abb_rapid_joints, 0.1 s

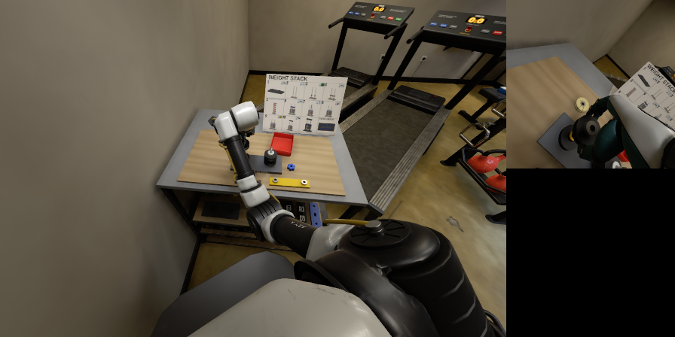R joints 34 -2 96 -17 -95 18, 566 -260 1027, 0 0 -100, 91 -41 0, 50, tips 15 14 124, 24 79 125, 7 79 125, -10 42 56, -22 42 51. Torso joints 408. Base. Head -28 49. Camera 65 -40 1506, 57 -31 -76, -47 -88 0
MoveAbsJ [34.2,-2.2,96.0,-16.5,-94.9,18.2], vmax, fine, tool0;
g_MoveTo 50.2;
Set_thumb [15.1,14.0,124.2];
Set_index [24.1,79.0,125.4];
Set_middle [6.5,79.4,125.0];
Set_ring [-10.3,42.0,55.7];
Set_little [-21.7,41.7,50.7];
Set_torso [407.7];
Set_base [0.0,0.0,0.0];
Set_head [-28.3,49.3];

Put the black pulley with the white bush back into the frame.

MoveAbsJ [33.9,-2.1,95.8,-16.5,-94.4,18.3], vmax, fine, tool0;
g_MoveTo 35.3;
Set_thumb [16.1,36.5,120.2];
Set_index [22.7,67.7,123.5];
Set_middle [6.3,67.1,122.1];
Set_ring [-10.5,42.2,55.6];
Set_little [-21.2,41.7,50.5];
Set_base [0.0,0.2,0.0];
